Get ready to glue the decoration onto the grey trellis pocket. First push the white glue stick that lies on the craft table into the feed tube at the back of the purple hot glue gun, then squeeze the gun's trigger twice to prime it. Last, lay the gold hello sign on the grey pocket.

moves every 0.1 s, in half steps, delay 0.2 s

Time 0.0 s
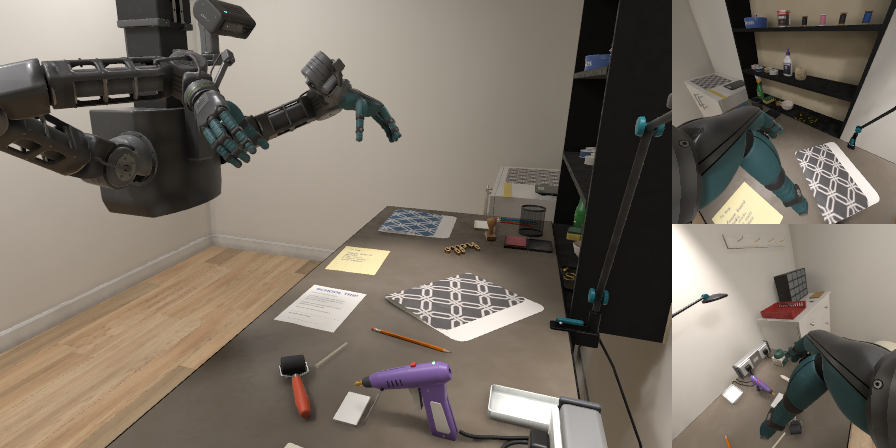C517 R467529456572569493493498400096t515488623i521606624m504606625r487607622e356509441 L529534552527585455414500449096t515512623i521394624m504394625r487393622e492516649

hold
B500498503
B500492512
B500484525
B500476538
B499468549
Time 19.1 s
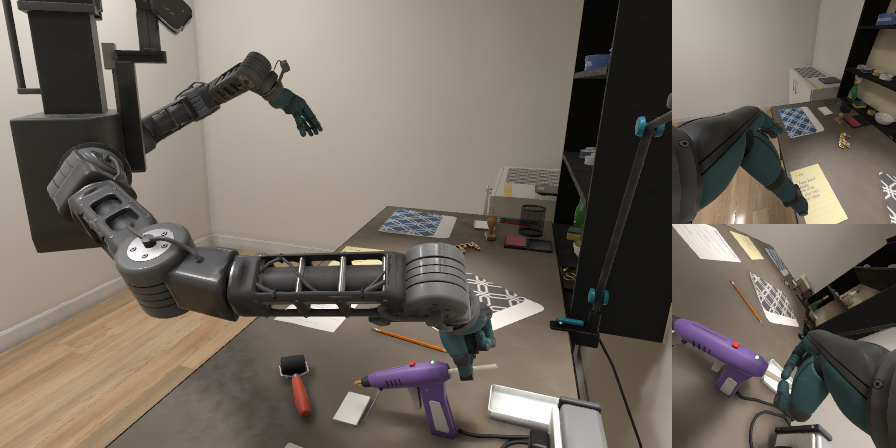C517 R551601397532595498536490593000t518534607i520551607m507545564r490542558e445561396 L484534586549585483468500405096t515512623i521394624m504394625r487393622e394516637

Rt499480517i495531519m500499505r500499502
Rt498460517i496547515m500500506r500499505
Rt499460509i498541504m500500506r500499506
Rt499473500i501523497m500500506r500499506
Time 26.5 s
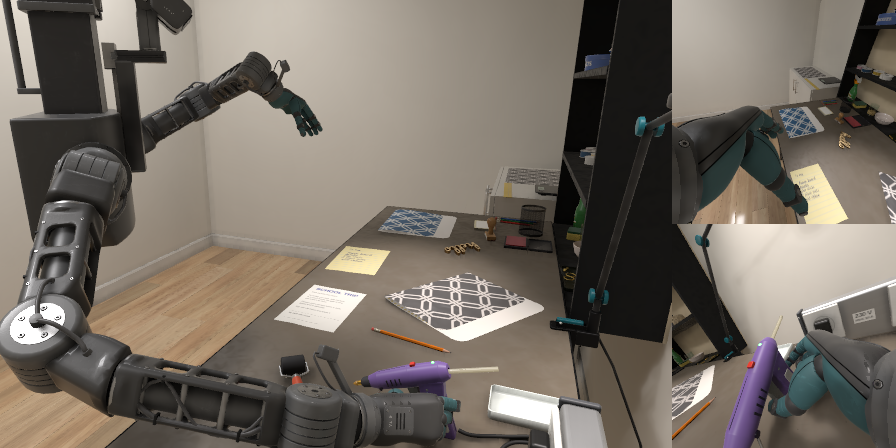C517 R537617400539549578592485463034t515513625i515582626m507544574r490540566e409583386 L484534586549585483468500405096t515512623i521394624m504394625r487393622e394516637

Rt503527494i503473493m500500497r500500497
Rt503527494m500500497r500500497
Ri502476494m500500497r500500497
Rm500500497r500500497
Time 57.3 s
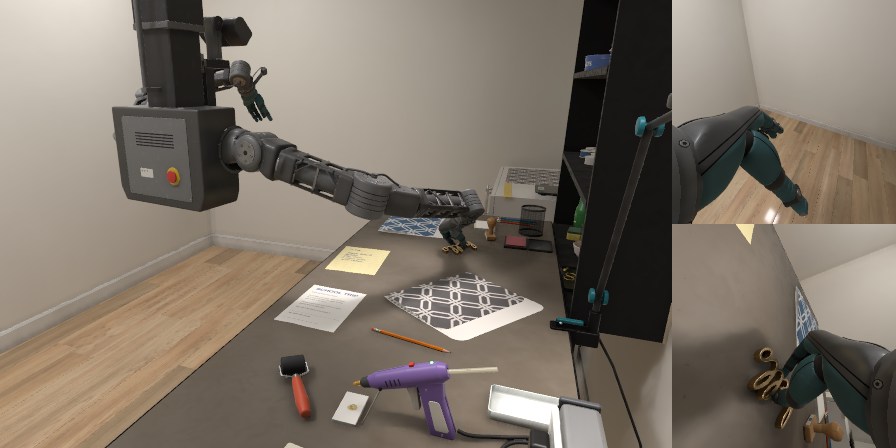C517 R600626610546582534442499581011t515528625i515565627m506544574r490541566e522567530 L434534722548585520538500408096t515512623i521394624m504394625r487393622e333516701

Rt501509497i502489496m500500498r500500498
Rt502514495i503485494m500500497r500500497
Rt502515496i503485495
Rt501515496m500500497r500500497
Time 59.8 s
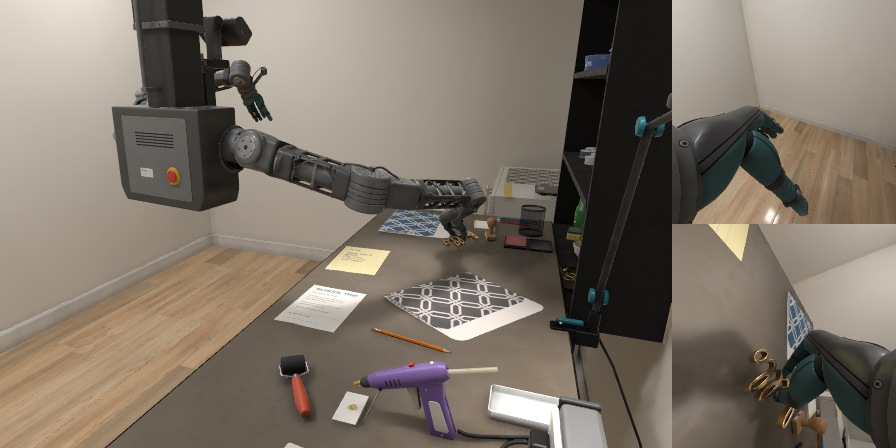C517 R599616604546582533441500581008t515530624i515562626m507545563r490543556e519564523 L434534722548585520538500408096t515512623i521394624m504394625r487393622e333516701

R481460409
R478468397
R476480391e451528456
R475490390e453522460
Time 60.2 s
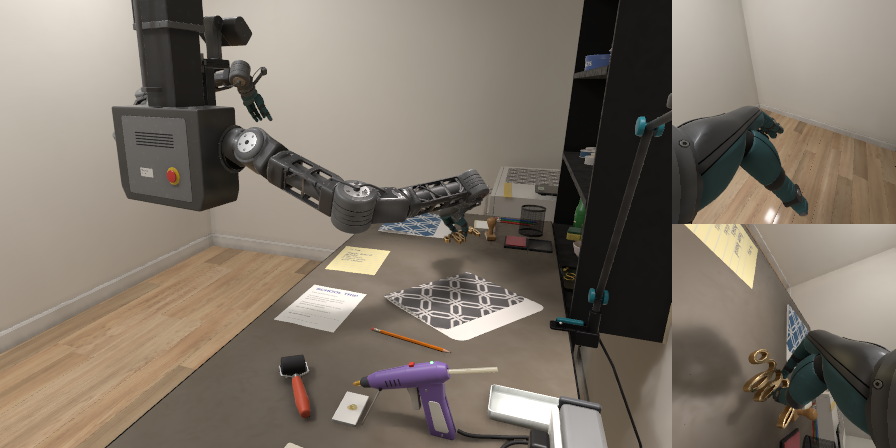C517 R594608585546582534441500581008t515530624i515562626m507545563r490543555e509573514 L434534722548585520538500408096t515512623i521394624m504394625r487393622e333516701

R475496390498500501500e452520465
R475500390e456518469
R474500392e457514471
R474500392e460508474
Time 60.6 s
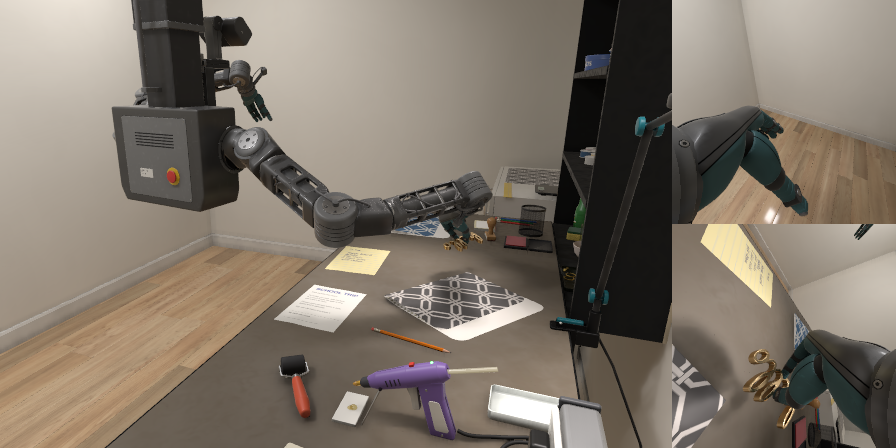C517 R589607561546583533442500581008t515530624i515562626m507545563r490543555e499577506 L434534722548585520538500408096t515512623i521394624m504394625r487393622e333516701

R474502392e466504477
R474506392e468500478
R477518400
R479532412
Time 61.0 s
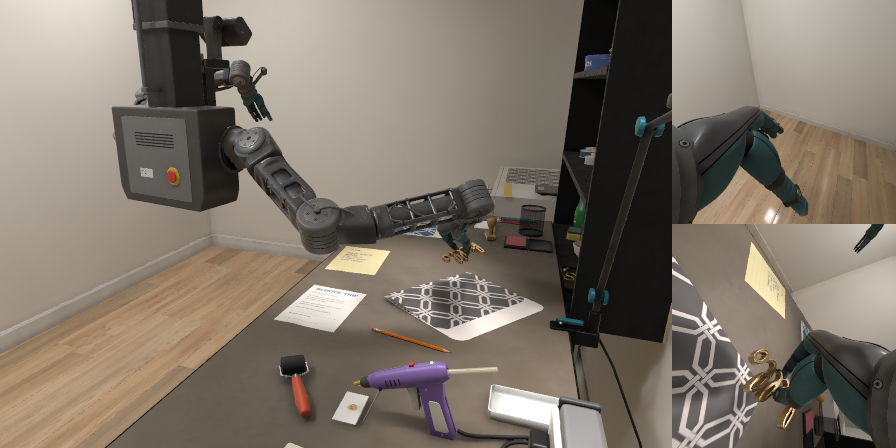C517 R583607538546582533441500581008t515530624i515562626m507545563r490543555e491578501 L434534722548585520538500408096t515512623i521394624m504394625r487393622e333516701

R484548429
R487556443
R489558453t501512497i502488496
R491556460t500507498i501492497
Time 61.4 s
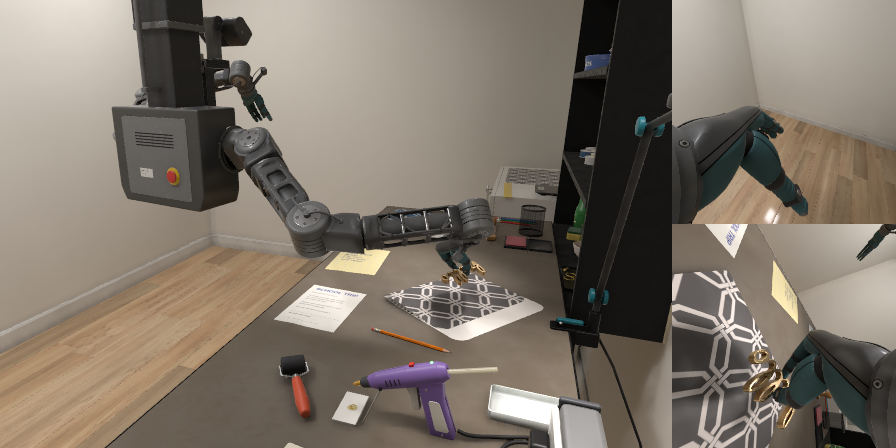C517 R579616522546582533441500581008t515530624i515562626m507545563r490543555e488580500 L434534722548585520538500408096t515512623i521394624m504394625r487393622e333516701

R495544476t500506499i501494498m500500501r500500501
R499530492t500507498i501493498
R500516500i501494498
Rm500500501r500499501e499494496
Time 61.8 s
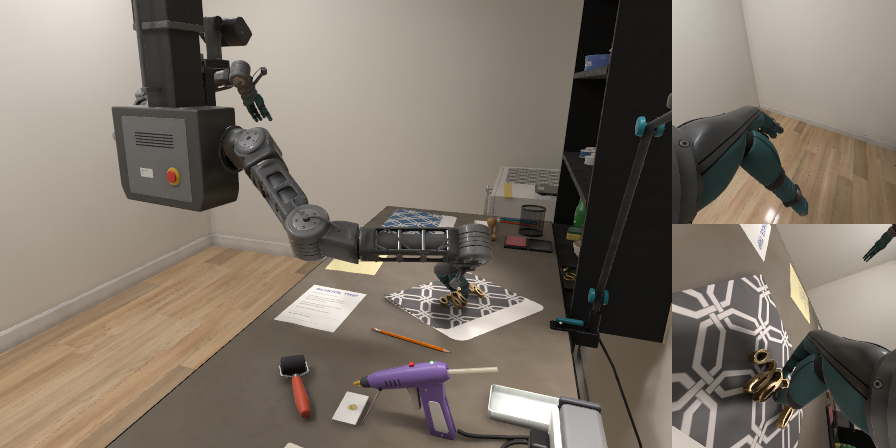C517 R578626517546582533441500581009t515529624i515562625m507545563r490543556e488582501 L434534722548585520538500408096t515512623i521394624m504394625r487393622e333516701

hold
R500500500t502507499m500499501r500499501
Rt501505499i501494499m500500501r500500501
Rt500502500i500498500r500501500
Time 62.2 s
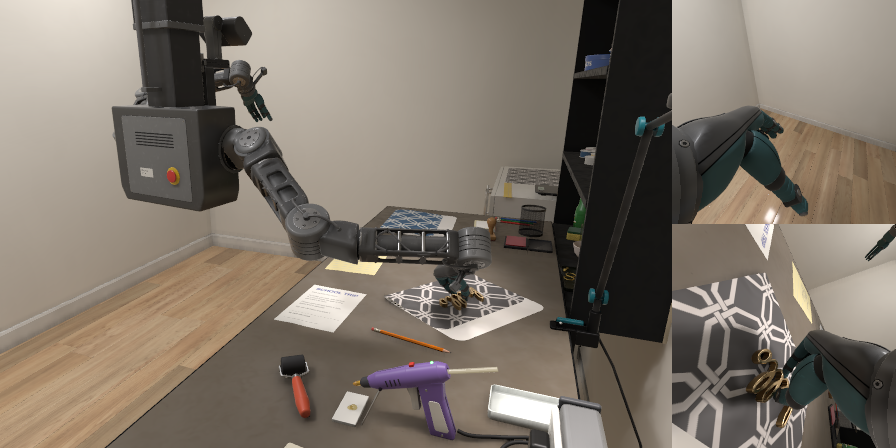C517 R578626517546583533441500581009t514530624i515562625m507544564r490542557e487581500 L434534722548585520538500408096t515512623i521394624m504394625r487393622e333516701

Rt500499500i500501500m500501499r500500499
Rt500497500i500503500
Rt500495500i500505500
Rt501484500i500517500m500498503r500499504
Rt501484500i500519499m500500504r500499505
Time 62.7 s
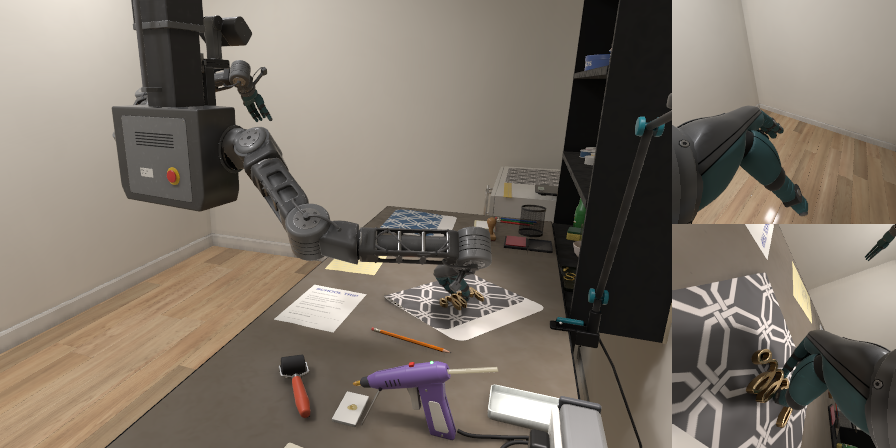C517 R578626517546583533441500581014t514527624i515566626m507545564r490542556e487581500 L434534722548585520538500408096t515512623i521394624m504394625r487393622e333516701

Rt501489500i500518499m500500506r500499505
Ri500507500m499500506r500499505
Ri500499500m499499505r500499504
Ri500496500m500499504r500500503
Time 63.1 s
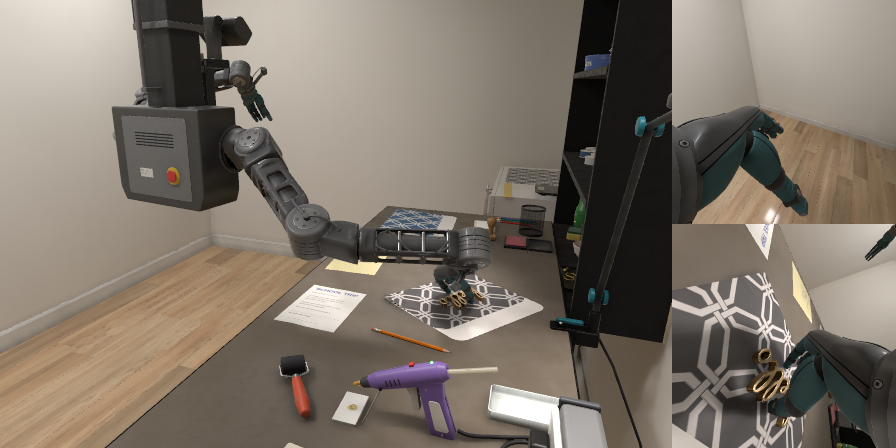C517 R578626517546583533441500581038t515512624i515586625m506544571r490540563e487581500 L434534722548585520538500408096t515512623i521394624m504394625r487393622e333516701

Rr500500502
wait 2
R500498500
R499482498
R497462497
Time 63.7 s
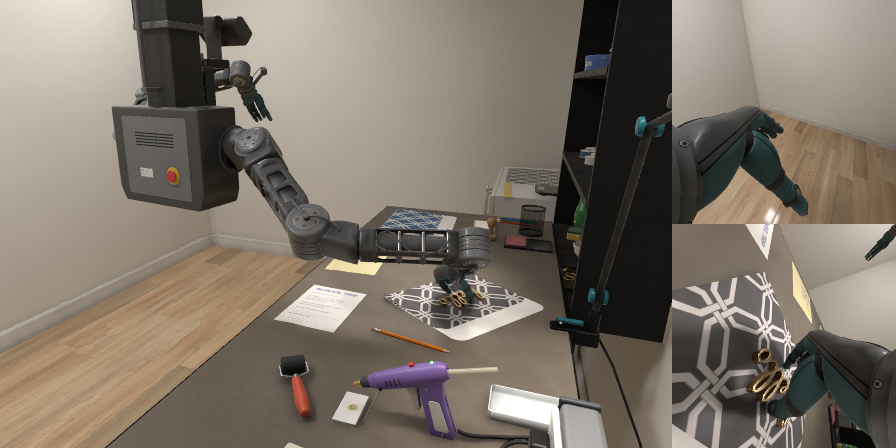C517 R578626517546583533441500581036t515512624i515582625m507543574r490540566e487581500 L434534722548585520538500408096t515512623i521394624m504394625r487393622e333516701

R488442492
R479428484
R473424480
R473428480
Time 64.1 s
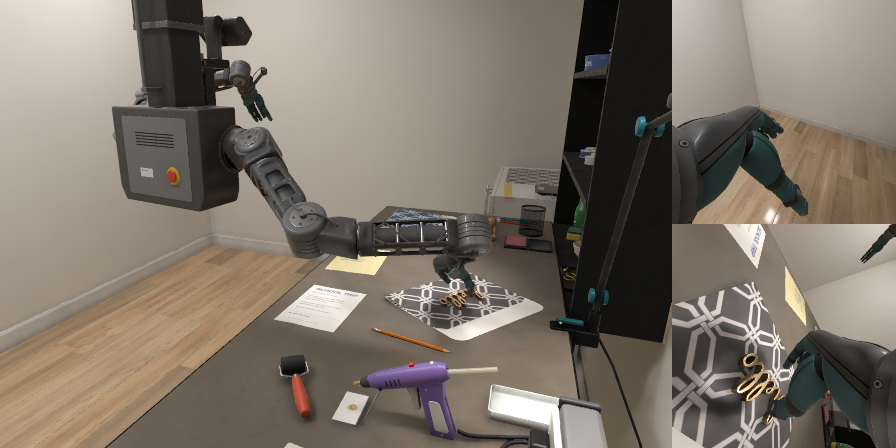C517 R576615515546583533441500581036t515512624i515582625m507543574r490540566e485579498 L434534722548585520538500408096t515512623i521394624m504394625r487393622e333516701

R479444484
R485460489e489484487
R491480493
hold
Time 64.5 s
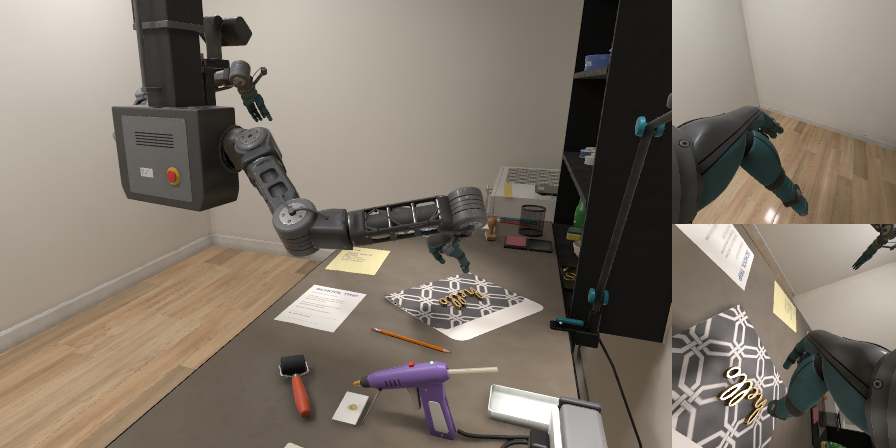C517 R571603512546583533441500581036t515512624i515582625m507543574r490540566e482576495 L434534722548585520538500408096t515512623i521394624m504394625r487393622e333516701

hold
R501500502
hold
hold
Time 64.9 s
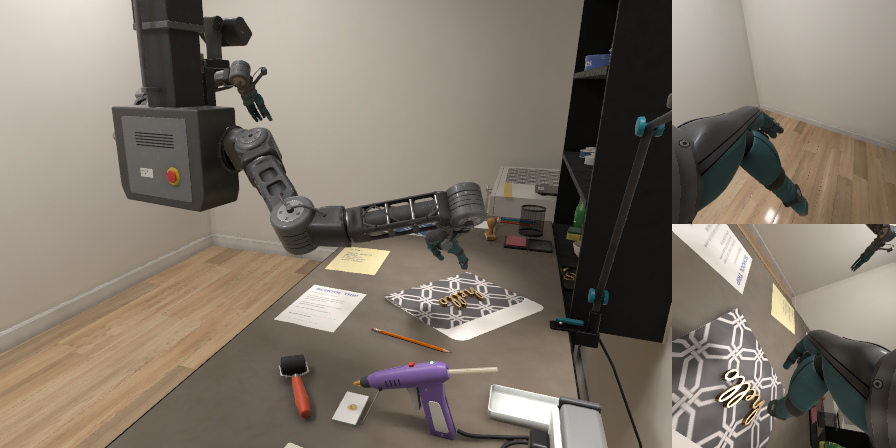C517 R571602511546583533441500581036t515512624i515582625m507543574r490540566e481575494 L434534722548585520538500408096t515512623i521394624m504394625r487393622e333516701

hold
hold
hold
hold
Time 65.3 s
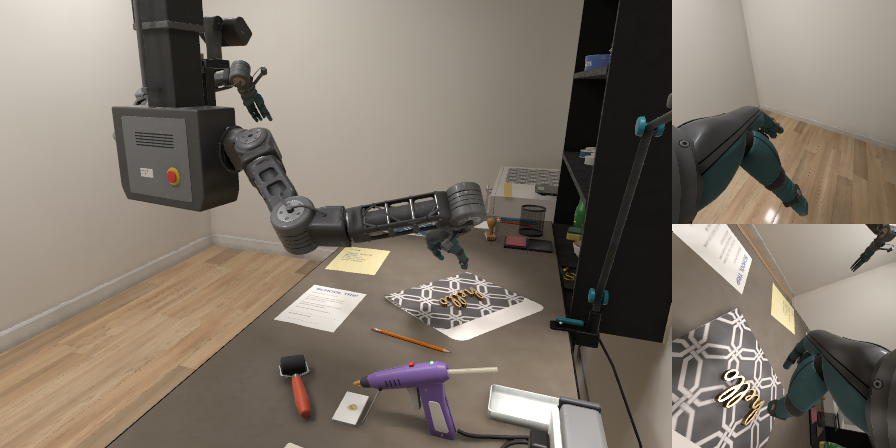C517 R571602511546583533441500581036t515512624i515582625m507543574r490540566e481575494 L434534722548585520538500408096t515512623i521394624m504394625r487393622e333516701

hold
hold
hold
hold
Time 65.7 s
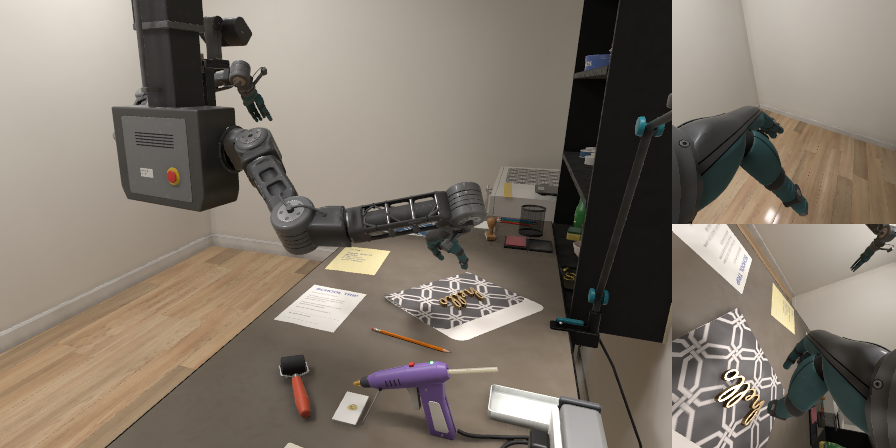C517 R571602511546583533441500581036t515512624i515582625m507543574r490540566e481575494 L434534722548585520538500408096t515512623i521394624m504394625r487393622e333516701

done
